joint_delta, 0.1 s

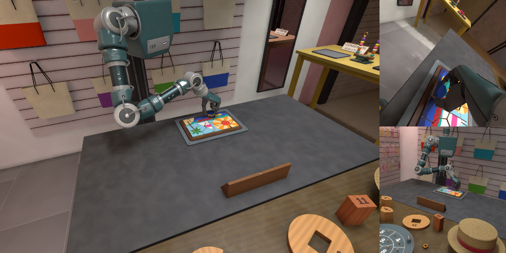R joints 22 21 -66 117 21 -70 15, 330 125 41, -1 0 -100, 51 86 -1, 25, tips 15 18 124, 15 71 125, 6 45 65, -10 42 57, -22 41 52. Torso joints 825. Base. Camera 807 -601 562, -53 62 -58, 77 64 -3

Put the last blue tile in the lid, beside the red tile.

R500501500499499504499485t501508499i501492498m500500500r499500501l500500500 B500500500
